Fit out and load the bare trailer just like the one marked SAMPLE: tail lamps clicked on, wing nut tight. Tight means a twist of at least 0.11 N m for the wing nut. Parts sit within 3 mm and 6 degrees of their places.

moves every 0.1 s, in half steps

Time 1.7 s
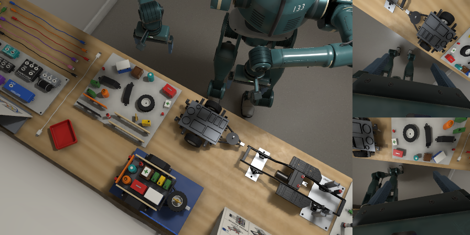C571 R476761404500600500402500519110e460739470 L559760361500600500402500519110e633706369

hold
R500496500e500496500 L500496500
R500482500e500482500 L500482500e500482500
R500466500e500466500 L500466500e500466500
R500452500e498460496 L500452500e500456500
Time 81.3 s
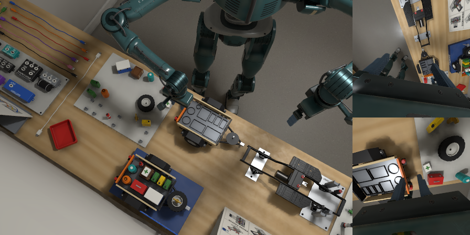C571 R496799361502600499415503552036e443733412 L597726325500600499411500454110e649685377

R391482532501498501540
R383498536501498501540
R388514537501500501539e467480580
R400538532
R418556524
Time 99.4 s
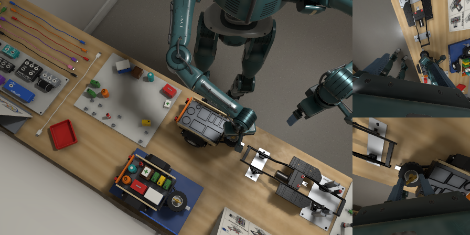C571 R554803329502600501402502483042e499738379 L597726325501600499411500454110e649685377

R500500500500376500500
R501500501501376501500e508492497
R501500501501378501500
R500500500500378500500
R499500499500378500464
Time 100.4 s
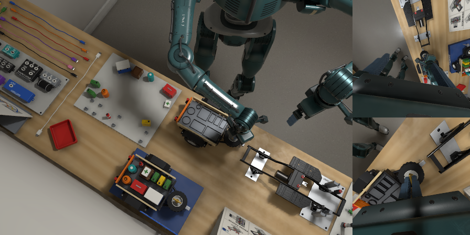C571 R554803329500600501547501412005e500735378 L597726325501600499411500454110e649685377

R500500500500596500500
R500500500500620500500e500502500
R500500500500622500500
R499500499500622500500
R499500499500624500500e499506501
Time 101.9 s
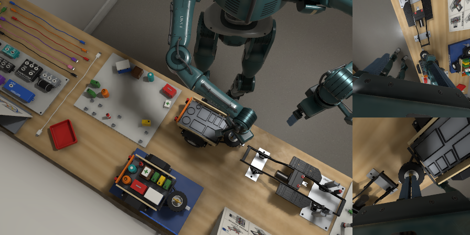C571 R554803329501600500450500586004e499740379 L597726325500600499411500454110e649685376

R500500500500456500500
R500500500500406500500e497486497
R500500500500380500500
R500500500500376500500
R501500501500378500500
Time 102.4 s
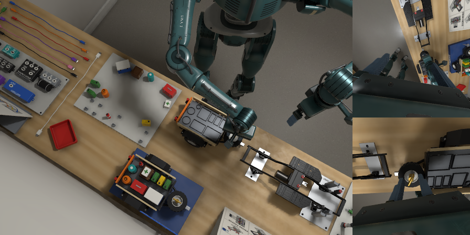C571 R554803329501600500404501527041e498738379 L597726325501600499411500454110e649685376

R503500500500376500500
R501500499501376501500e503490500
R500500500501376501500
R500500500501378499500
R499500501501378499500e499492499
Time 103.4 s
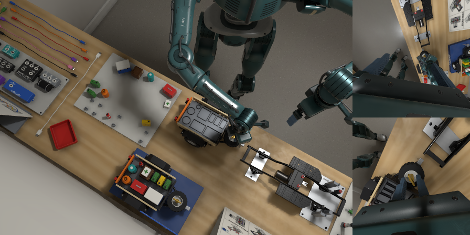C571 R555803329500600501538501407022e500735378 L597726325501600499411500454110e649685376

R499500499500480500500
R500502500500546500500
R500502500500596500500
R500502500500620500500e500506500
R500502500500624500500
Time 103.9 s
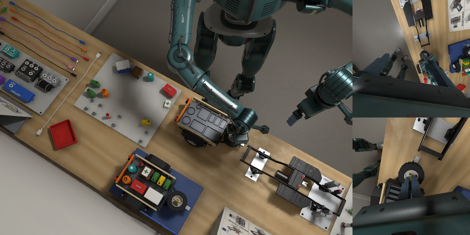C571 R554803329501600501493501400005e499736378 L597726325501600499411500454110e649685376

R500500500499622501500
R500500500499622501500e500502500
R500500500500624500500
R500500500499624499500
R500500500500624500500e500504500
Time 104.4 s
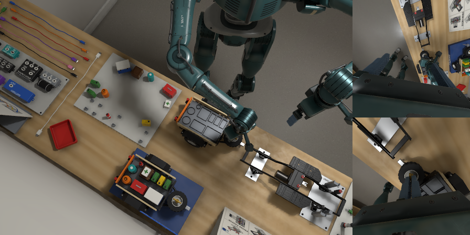C571 R554803329501600501407501462005e499737379 L597726325500600499411500454110e649685377

R500500500500624500500
R500500500500624500500
R500500500499624499500e496506502
R500500500499624499500
R500500500499614501500
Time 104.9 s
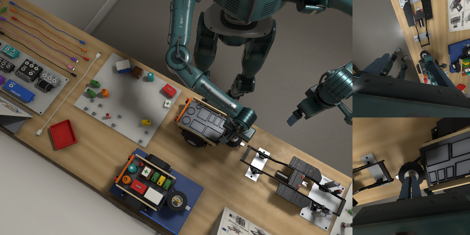C571 R554803329501600500426501568005e498739379 L597726325501600499411500454110e649685376

R500500500500572500500
R500500500500528500500
hold
R500500500500500500500
hold
hold
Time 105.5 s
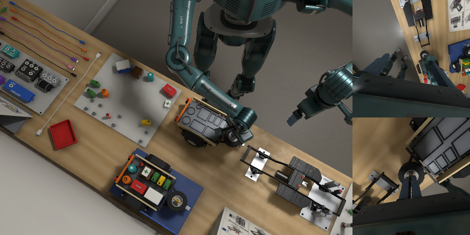C571 R554803329501600500452500587005e499740379 L597726325501600499411500454110e649685376

R500500500500450500537e499492499
R500500500500400500500
R500500500500378500500
R500500500500378500500e500490497
R500500500500376500500
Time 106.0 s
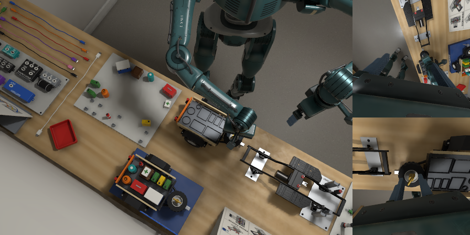C571 R554803329501600500401501516040e498738379 L597726325501600499411500454110e649685376

R501500499501376501500
R500500500501378501500
R500500500501376499500e503492497
R500500500501376499500
R500500500500376500500
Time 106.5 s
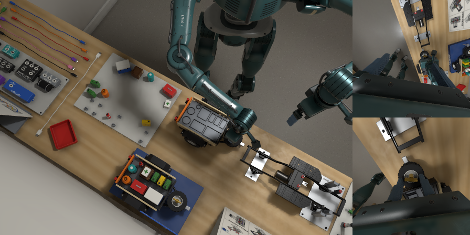C571 R554803329501600501443502418042e499736379 L597726325501600499411500454110e649685376

R501500501500376500500
R500500500500378500465e503492497
R500500500500378500500
R500500500500386500500
R500500503501426501500
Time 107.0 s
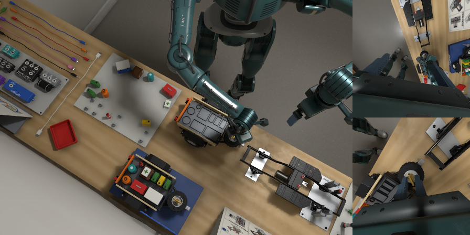C571 R554803329500600501544501410015e499735378 L597726325501600499411500454110e649685376

R500500500500480500500
R500500500500544500500e501496499
R500500500500596500497
R500500500499620501500
R500500500499622501500
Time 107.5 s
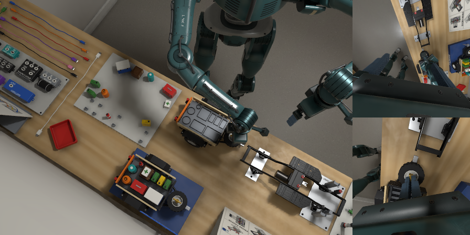C571 R554803329501600501483501402004e500736378 L597726325501600499411500454110e649685376

R499500499500624500508e500504500
R499500499500624500500
R500500500500624500500
R500500500499624501500e500502500
R500500500500624500500
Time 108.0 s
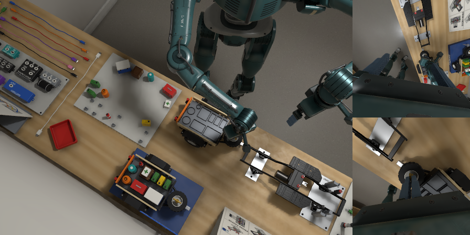C571 R554803329501600501404501473004e499737379 L597726325501600499411500454110e649685376

R500500500499624499500
R500500500499622499500e497506500
R500500500500622500500
R500500500500624500500
R500500500500616500500e499504501
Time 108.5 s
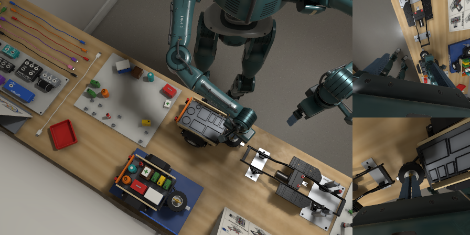C571 R554803329501600500434501575004e499739379 L597726325501600499411500454110e649685376

R500500500500572500500
R500500500499520501538
R500500500500456500500
R500500500500406500500
R500500500500382500500
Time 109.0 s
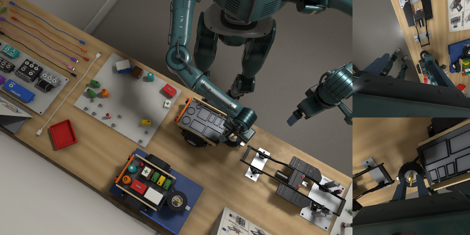C571 R554803329501600500418501558030e499739379 L597726325501600499411500454110e649685376

R500500500500376500500e500490497
R500500500501376499500
R501500499500376500500
R500500500500376500500e503490497
R501500501501376501500
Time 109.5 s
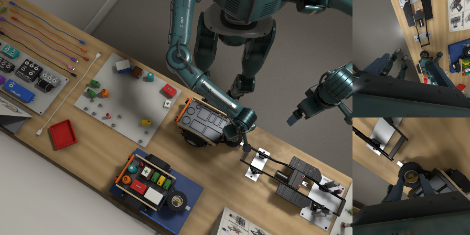C571 R554803329501600500413501450042e499737379 L597726325501600499411500454110e649685377

R500500500501378501500
R501500501500378500500
R500500500500376500500
R500500500500376500464e503490497
R500500500501376501500
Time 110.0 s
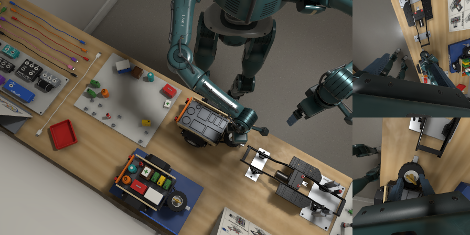C571 R554803329500600501506501400038e499736378 L597726325501600499411500454110e649685376

R500500500501384501500
R499502501501426499500
R500500500500480500500
R500500500500546500500
R500500500500596500500e500500500
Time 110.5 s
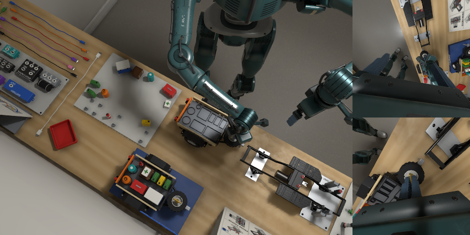C571 R554804329500600501526501404005e500736378 L597726325501600499411500454110e649685376

R500500500500618500500
R500500500500624500500
R500500500500624500500e496502502
R500500500499622501500
R500500500499622501500
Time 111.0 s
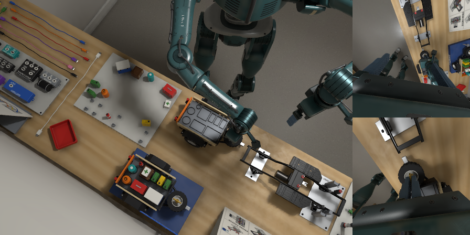C571 R554804329501600501425501434005e499736379 L597726325501600499411500454110e649685377

R500500500500624500500
R500500500499624499500e497504500
R500500500499624499500
R500500500500624500500
R500500500500624500500e499504501
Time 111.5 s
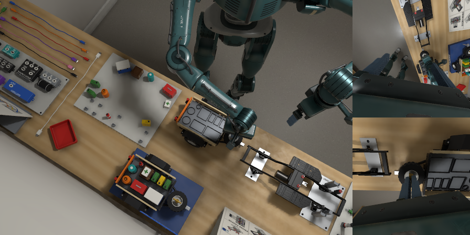C571 R554804329501600501408501539005e499738379 L597726325501600499411500454110e649685377

R500500500500622500500
R500500500499616499500
R500500500500574500500
R500500500500520500537
R500500500500456500500
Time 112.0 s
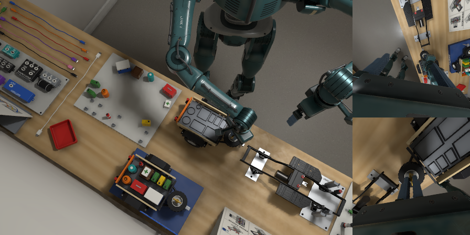C571 R554804329501600500447501585013e499740379 L597726325501600499411500454110e649685377

R500500500500406500500e500488497
R500500500500380500500
R501500499500376500500
R500500500500376500500
R500500500501376501500e505490497
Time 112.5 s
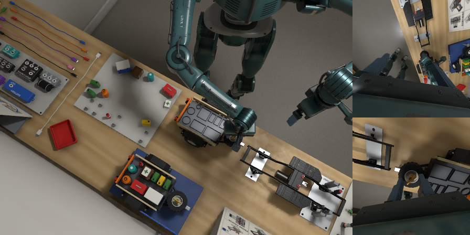C571 R554804329501600500400501494042e499738379 L597726325501600499411500454110e649685376

R500500500501376501500
R500498500500376500500
R500500500501378499500
R500500500501378499500e503492497
R501502501501376501500
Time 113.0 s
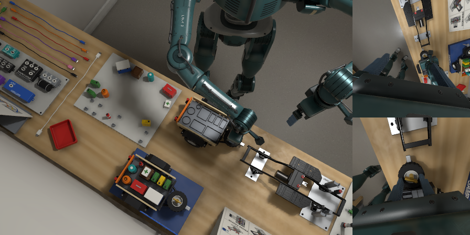C571 R554804329501600501462502408042e499736379 L597726325501600499411500454110e649685376

R500500500500376500465
R500500500500376500500
R499500501500386500500e499492499
R500500500500426500500
R500498500500470500500
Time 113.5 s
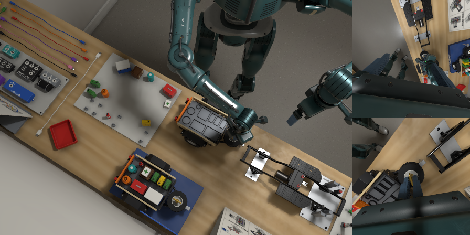C571 R554804329500600501548501412005e500735378 L597726325501600499411500454110e649685376

hold
R500500500500500500497
hold
hold
R500500500500502500508
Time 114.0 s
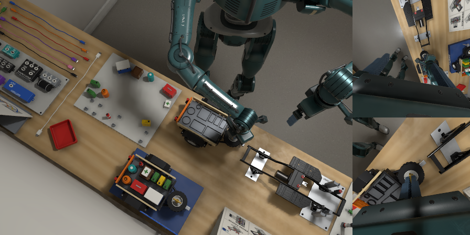C571 R554804329500600501549501413004e500735378 L597726325501600499411500454110e649685376

hold
hold
R500500500500550500500
R500500500500600500500
R500500500500622500500e500502500
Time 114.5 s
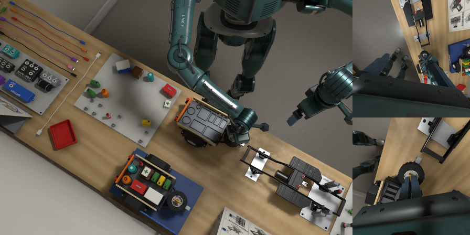C571 R554804329501600501504501400004e499736378 L597726325501600499411500454110e649685376

R500500500500622500500
R500500500500622500500
R500500500500624500500e500506500
R500500500500622500500
R500500500499622501500
